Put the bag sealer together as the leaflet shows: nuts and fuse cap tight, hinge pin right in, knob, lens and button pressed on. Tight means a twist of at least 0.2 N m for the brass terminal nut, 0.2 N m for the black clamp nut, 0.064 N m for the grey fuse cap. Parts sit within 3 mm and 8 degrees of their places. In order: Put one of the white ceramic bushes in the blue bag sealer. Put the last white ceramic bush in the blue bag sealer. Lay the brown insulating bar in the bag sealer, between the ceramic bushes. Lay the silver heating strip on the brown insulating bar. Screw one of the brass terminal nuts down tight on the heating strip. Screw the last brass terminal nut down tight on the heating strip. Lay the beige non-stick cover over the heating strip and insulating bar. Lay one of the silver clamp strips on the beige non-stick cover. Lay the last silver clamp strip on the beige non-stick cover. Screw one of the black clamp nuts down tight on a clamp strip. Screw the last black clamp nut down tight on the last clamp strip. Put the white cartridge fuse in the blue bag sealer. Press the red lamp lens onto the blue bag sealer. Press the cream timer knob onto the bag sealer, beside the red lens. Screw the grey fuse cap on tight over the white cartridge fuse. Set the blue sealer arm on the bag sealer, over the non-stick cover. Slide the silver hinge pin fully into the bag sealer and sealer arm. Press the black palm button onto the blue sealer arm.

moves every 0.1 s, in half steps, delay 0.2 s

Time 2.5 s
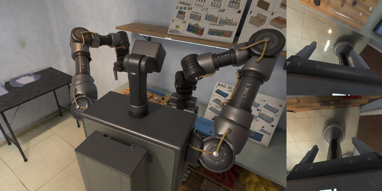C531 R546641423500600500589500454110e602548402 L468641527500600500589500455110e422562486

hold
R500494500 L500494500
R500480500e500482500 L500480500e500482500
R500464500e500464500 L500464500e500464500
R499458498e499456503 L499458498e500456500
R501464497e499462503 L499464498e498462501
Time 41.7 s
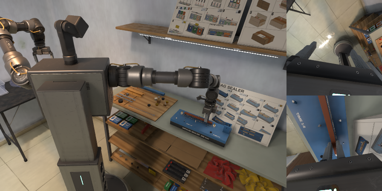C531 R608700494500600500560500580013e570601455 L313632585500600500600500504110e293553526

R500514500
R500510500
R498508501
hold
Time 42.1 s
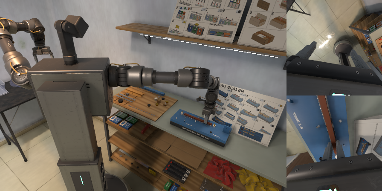C531 R608702494500600500559500580013e570602457 L313632584500600500600500504110e293553526

hold
R502500499
hold
hold
R500500500500500500510
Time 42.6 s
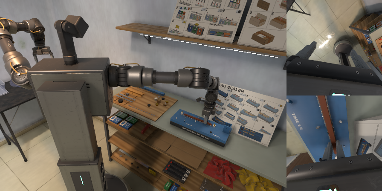C531 R607703494500600500560500580013e570602457 L313632585500600500600500504110e292553526

R500500500500500500508
hold
hold
R500492500
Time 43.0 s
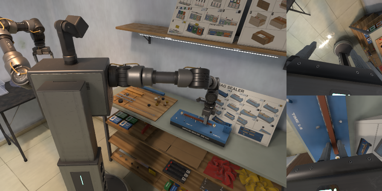C531 R607703494500600500560500580021e570602457 L313632585500600500600500504110e293553526

R497476502
R476468510
R444468524
R417476536500498500500e495498480
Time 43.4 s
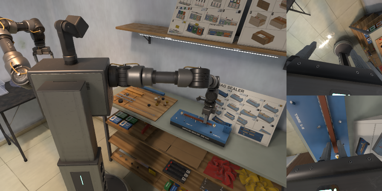C531 R604698496500600500560500580021e570600455 L313632585500600500600500504110e293553526

R401486545e498504485
R398492548500498500500e501508497
R397496546
R398498548
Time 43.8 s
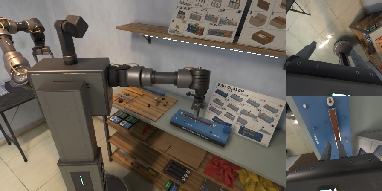C531 R586695504501600500559499581021e569600452 L313632585500600500600500504110e292553526

R396498549501498502500
R398504548
R397514546499498503500
R399520545498498501500
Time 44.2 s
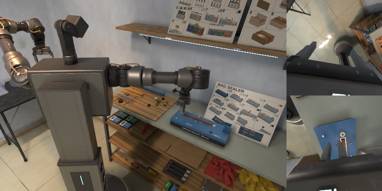C531 R564695514501600501558499582021e571602459 L313632584500600500600500504110e292553526

R400524546
R398524548501498502500
R400522546501498502500
R399522545
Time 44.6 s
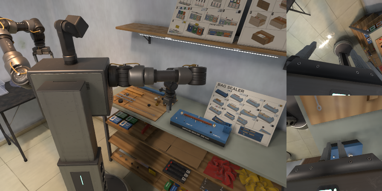C531 R542700524500600500557500582021e572607478 L313632585500600500600500504110e292553526

R399522545500498500500
R408522541e469530615
R422518538
R439514527501498502500
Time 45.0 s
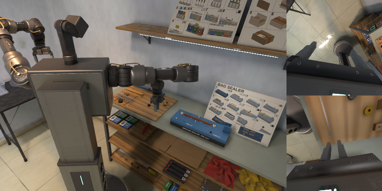C531 R521705534501600500556499583021e567614503 L313632585500600500600500504110e292553526

R460510515
R479504508
hold
R498500501
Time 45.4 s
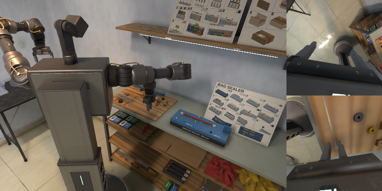C531 R512707538500600501555499583021e563617514 L313632585500600500600500504110e292553526

hold
R500500500
hold
hold
hold
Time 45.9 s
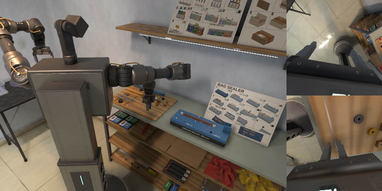C531 R512707538500600501555499583021e563618514 L313632585500600500600500504110e292553526

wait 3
R491500505499500498497
R479502512499500498496
R462504525498500501500e471500553
R451506534498500501497e461488570
